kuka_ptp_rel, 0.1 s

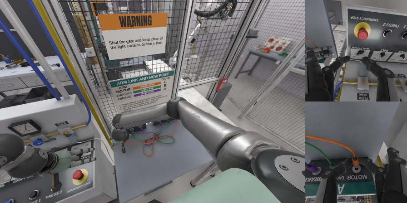R joints 71 9 -101 79 -62 -39 65, 582 10 921, 42 -1 -91, 1 100 0, 11, tips 0 -17 145, 23 82 144, 0 12 146, -23 82 144. L joints 103 58 -115 135 -69 -24 73, 451 253 1080, 34 0 -94, 0 100 0, 30, tips 0 25 145, 23 -101 131, 0 -23 147, -23 -99 132. Torso joints 906. Base. Head -22 42. Camera 133 -30 1639, 69 -28 -67, -38 -93 0

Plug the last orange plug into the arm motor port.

R: PTP_REL {A1 0.04, A2 -0.14, A3 0.03, A4 -0.49, A5 0.18, A6 0.22, A7 -0.37}
R: GRIP(0.1)
